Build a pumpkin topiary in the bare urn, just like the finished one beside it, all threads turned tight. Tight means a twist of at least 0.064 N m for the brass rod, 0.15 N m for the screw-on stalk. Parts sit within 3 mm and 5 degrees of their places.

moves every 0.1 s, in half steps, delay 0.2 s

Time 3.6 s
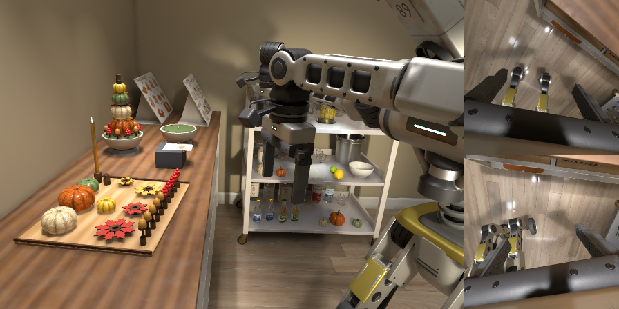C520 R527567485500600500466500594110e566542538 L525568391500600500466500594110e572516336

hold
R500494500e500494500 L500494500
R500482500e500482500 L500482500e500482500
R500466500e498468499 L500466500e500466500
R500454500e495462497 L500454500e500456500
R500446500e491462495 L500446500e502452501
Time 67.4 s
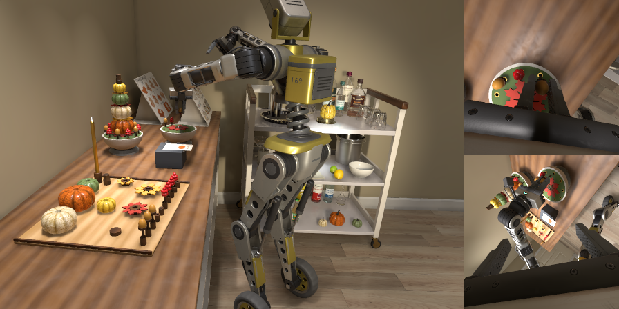C520 R477534687456565438565571528110e562525691 L436597661494598518595501530021e451544580

L501536498
L500536500
L502534501
L500526500
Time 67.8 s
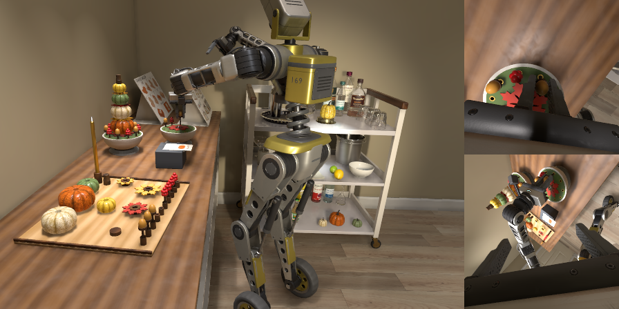C520 R477534687456565438565571528110e562525691 L436604661495598519595499530021e452547580

L500516500
hold
hold
hold
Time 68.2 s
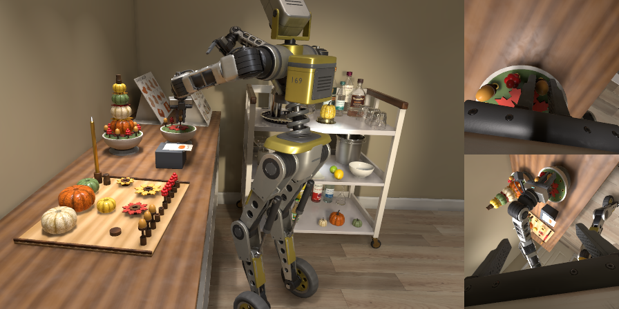C520 R477534687456565438565571528110e562525691 L436608661495598519595499530021e453549580

L500500500498500499511
hold
L500498500500500500500
hold
hold
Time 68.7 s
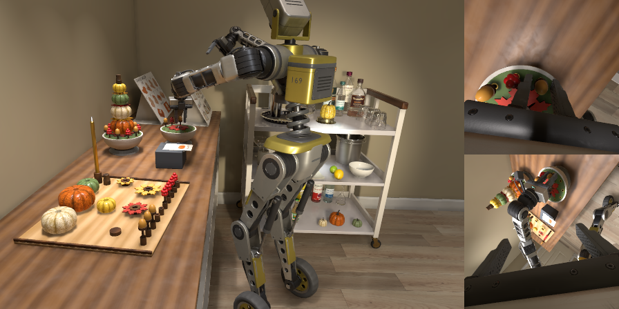C520 R477534687456565438565571528110e562525691 L436608661496598518595499530032e453549581

hold
hold
hold
hold
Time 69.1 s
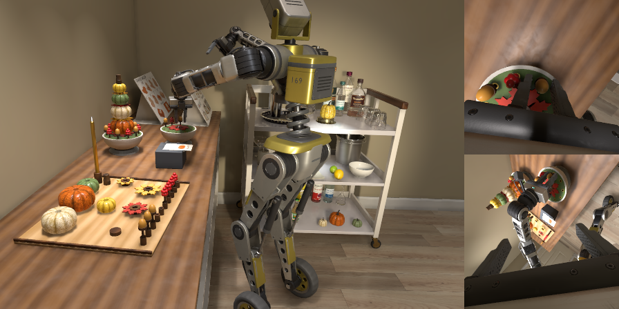C520 R477534687456565438565571528110e562525691 L436608661495598518595499530032e453549580

hold
L500486500
L501466498
L499442490
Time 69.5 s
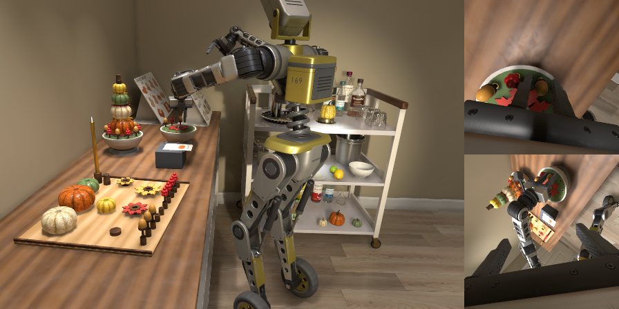C520 R477534687456565438565571528110e562525691 L436608661495598518595499530032e453548580

L499432474500498500500e472472469
L498452441500496500500e462484434
L499484407500494500500e461502405
L498500392500494500500
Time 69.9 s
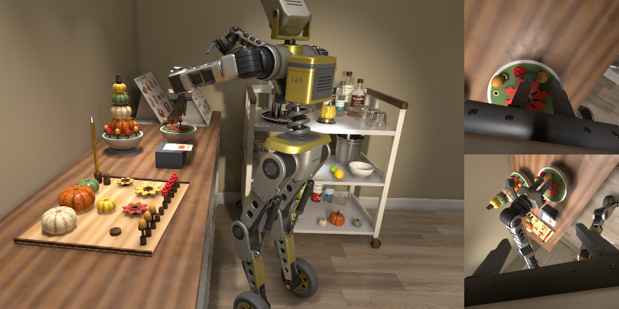C520 R477535687456565438565571528110e562525691 L436595657495598518595499531032e447544572

L499504391
L499508391498498499500
L498510388498496499500
L498510388
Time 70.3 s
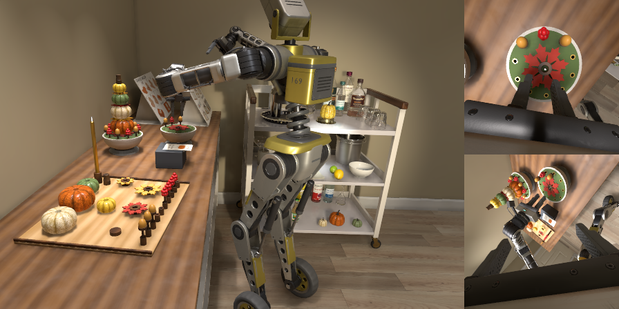C520 R477534687456565438565571528110e562525691 L435595633494598518594500534032e441545548

L499510391499496497500
L503510393499496497500
L505510392500496500500
L505510392500496500500
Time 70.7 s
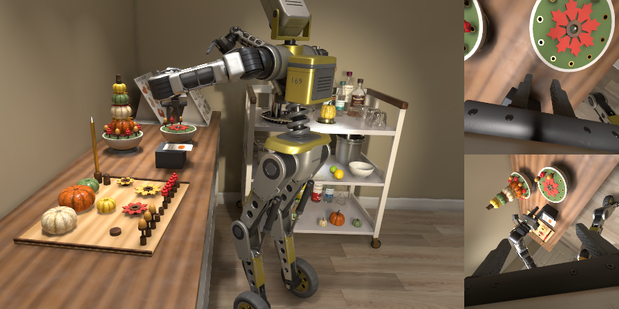C520 R477534687456565438565571528110e562525691 L435597609494598518593499537032e443543524

L508510391498496499500
L513510391498496499500
L514508392500494500500
L514508392
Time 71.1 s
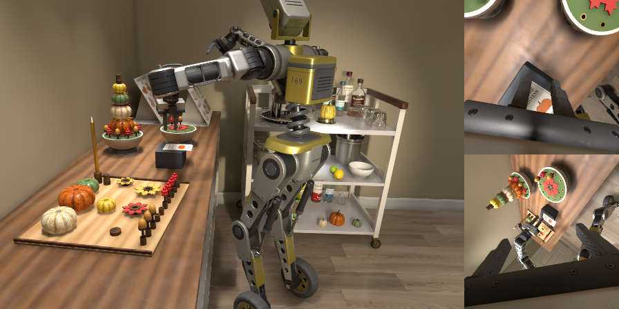C520 R477534687456565438565571528110e562525691 L437599585493598518592499540032e451533502

L516510393500496500500
L519510393500494500500
L523508393e569426453
L525508394498496499500e571434463
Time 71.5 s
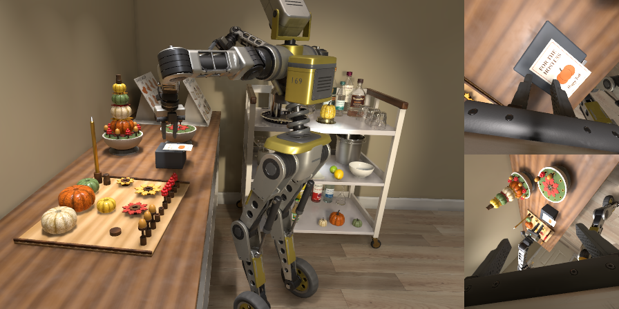C520 R477534687456565438565571528110e562525691 L440601561492598518590499543032e464515487

L524508396e570438471
L527510395498496499500
L528510396500496500497
L528510396
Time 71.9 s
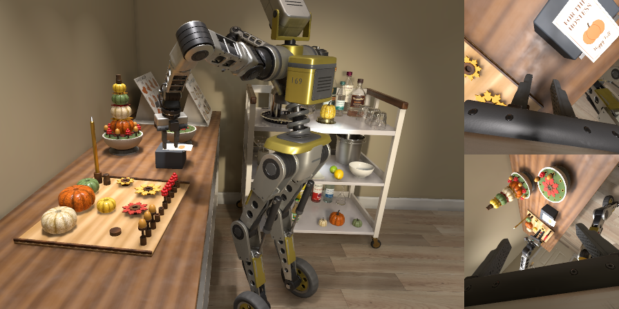C520 R477535687456565438565571528110e562525691 L445603538492598517589499546032e480501480

L526512397499496502500
L523512409
L520512426498496499500
L512514447
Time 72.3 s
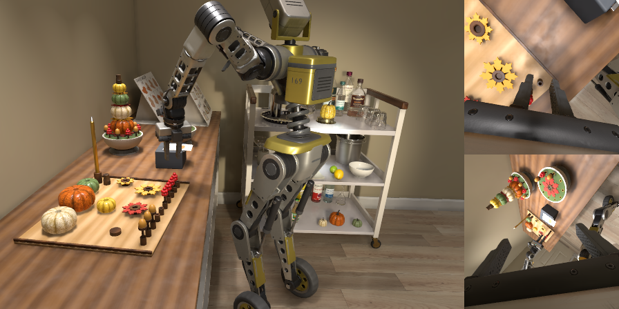C520 R477534687456565438565571528110e562525691 L452605515490598517587500549029e491493479

L508512467500498500500
L504506486
L502502497
hold
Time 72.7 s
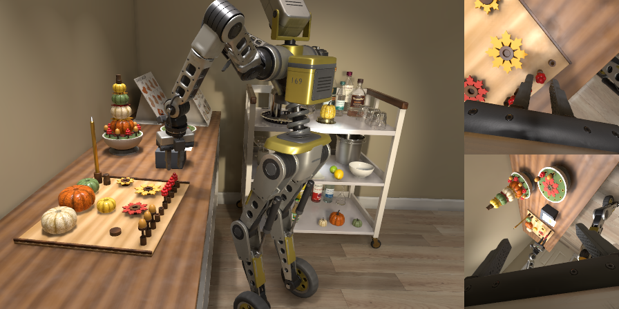C520 R477534687456565438565571528110e562525691 L454608505490598517586500551029e494493478

hold
L499512502
L500524504
L500536504500498500500e470522499
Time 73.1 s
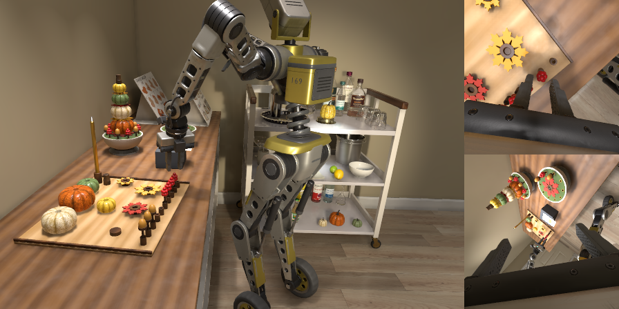C520 R477534687456565438565571528110e562525691 L454609505490598517586500550029e493494478

L500542504
L501536503
L500524500
L500510500
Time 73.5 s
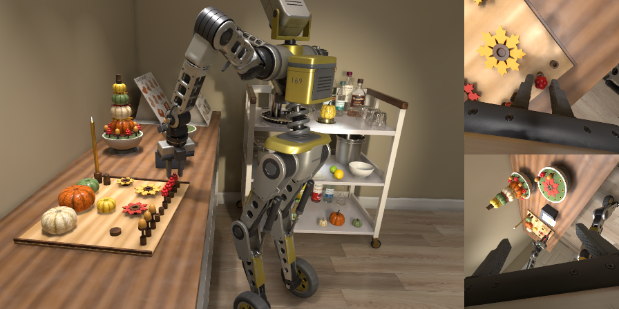C520 R477534687456565438565571528110e562525691 L454617506490598517586500551029e486499478

hold
hold
L500500500500500500489
hold
hold
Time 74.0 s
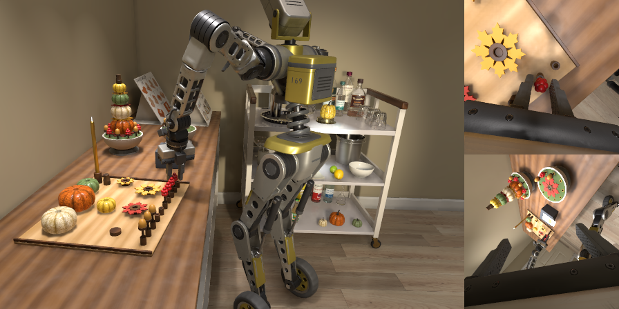C520 R477535687456565438565571528110e562525691 L454618506490598517586500551029e485499478

hold
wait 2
L500484500
L498464499
L499440502
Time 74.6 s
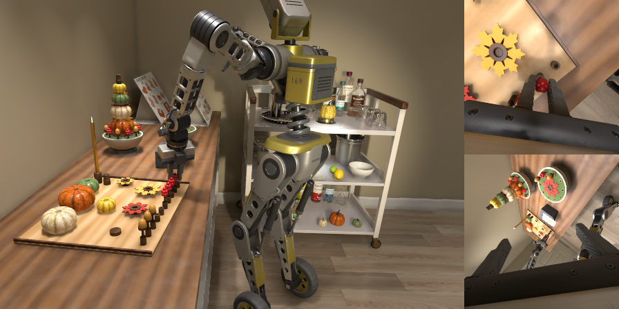C520 R477535687456565438565571528110e562525691 L454618506490598517586500551020e486498478

L495422509
L477432540
L456452571
L447468587
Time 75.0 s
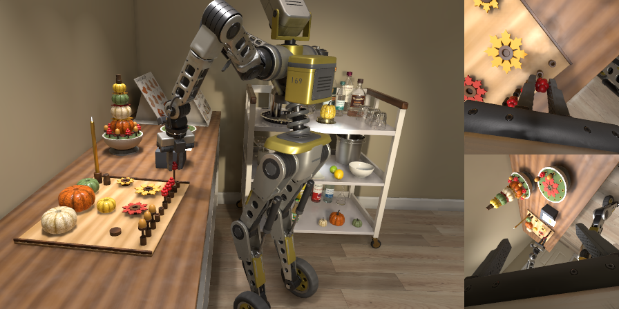C520 R477534687456565438565571528110e562525691 L453604507490598516586500551020e494491479

L445476590e448526506
L445478590
L445478590
L446480591
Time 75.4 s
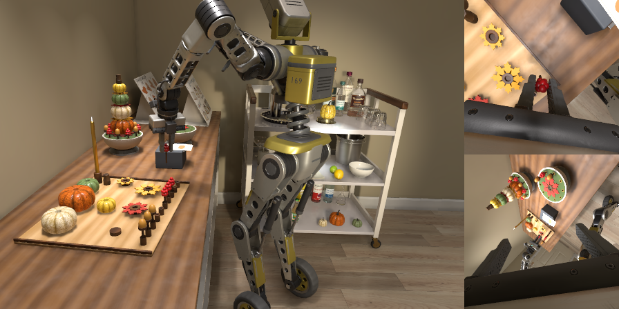C520 R477534687456565438565571528110e562525691 L442597527490598516586500551020e483495481

L446482591
L452484595
L457486598
L460488600
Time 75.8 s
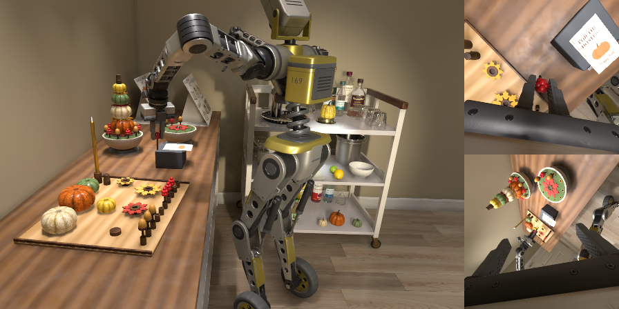C520 R477534687456565438565571528110e562525691 L430593547490598516586500551020e468507485

L465492603
L472494604
L478496605
L484500607e452578590
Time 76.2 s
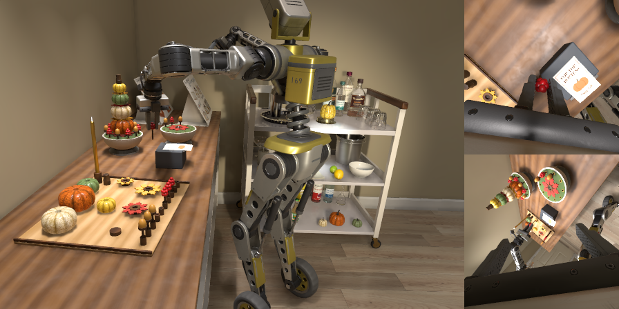C520 R477534687456565438565571528110e562525691 L422590569490598517586500551020e454528497

L487502609e459562599
L492504609
L499508608
L505510607
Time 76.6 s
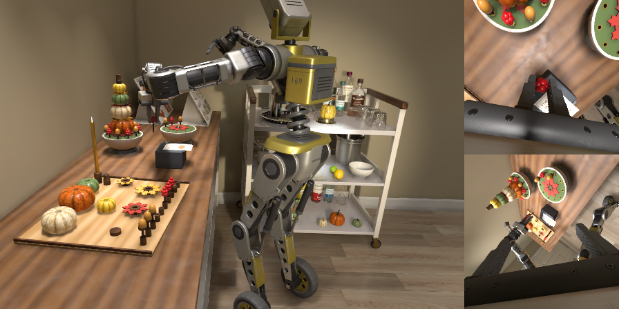C520 R477534687456565438565571528110e562525691 L418590593490598516586500551020e445543518

L505510607
L503512606
L502512603
L504512593
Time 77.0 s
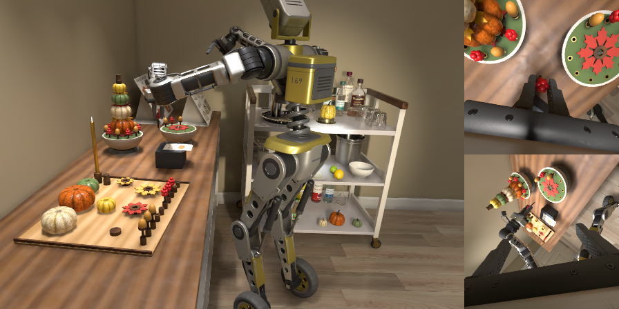C520 R477535687456565438565571528110e562525691 L419592617491598516586500551020e443550542

L504514576
L502514552
L501512531
L499506513
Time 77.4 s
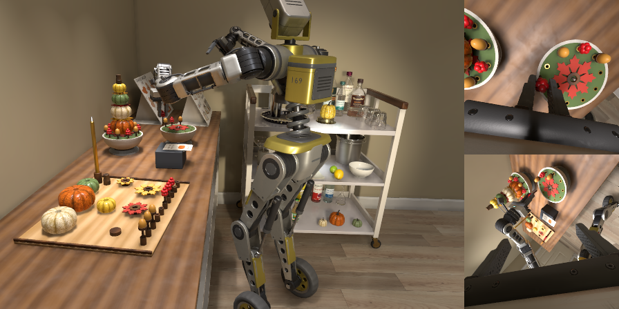C520 R477535687456565438565571528110e562525691 L420595635491598516586500551020e445551559

hold
hold
L500514500501500498500
L500528500502500497500
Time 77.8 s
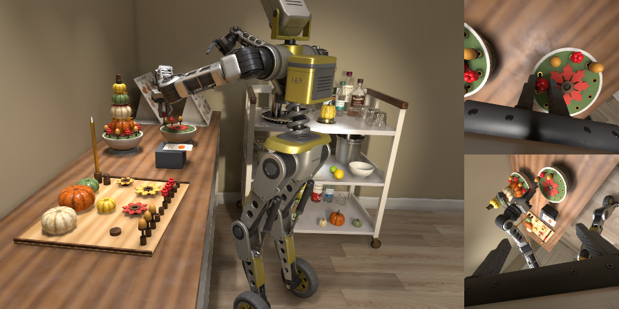C520 R477534687456565438565571528110e562525691 L420596638490598516586500551020e445551560

L501536498
L498538499
L500536500
L500528500
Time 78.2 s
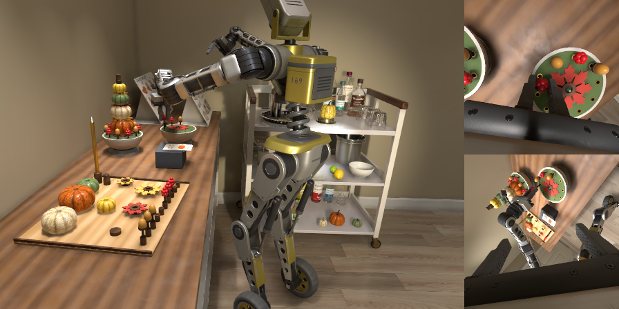C520 R477534687456565438565571528110e562525691 L420603638492598517586498551020e446554560

L501516498
hold
hold
hold
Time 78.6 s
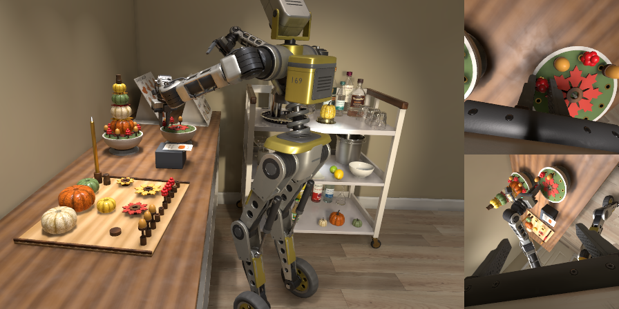C520 R477534687456565438565571528110e562525691 L420608638492598517586498551020e447555560

L500500500500500500512
hold
hold
hold
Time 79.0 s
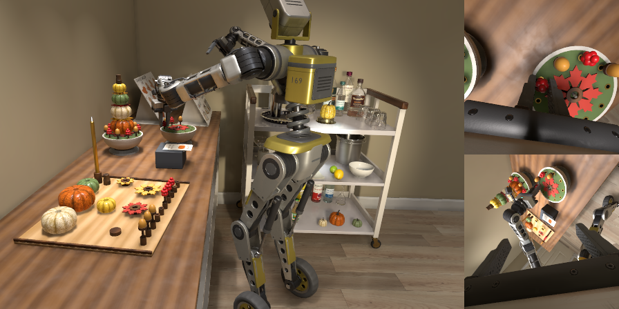C520 R477534687456565438565571528110e562525691 L420608638492598517586498551032e447555560

hold
hold
hold
L501498503497500501500
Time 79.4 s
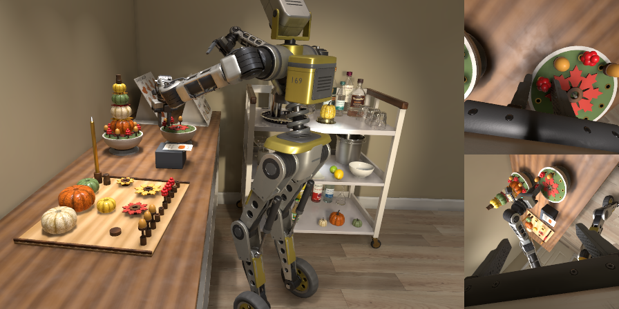C520 R477534687456565438565571528110e562525691 L420608638492598517586498551032e447555560

L501498505492500502500
L502500504491500504500
L500500500492500502500
L500500500
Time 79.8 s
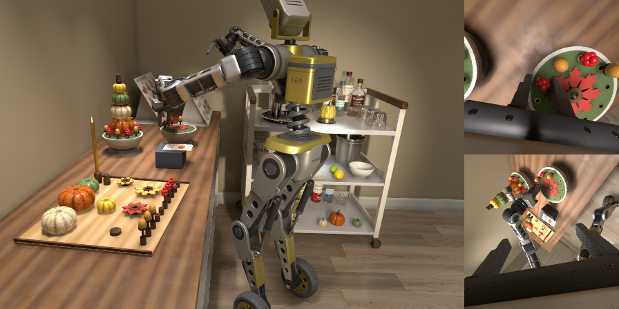C520 R477534687456565438565571528110e562525691 L420607639490599514586501551032e447554563

L500500500
hold
L500500500499500502486
L500500500
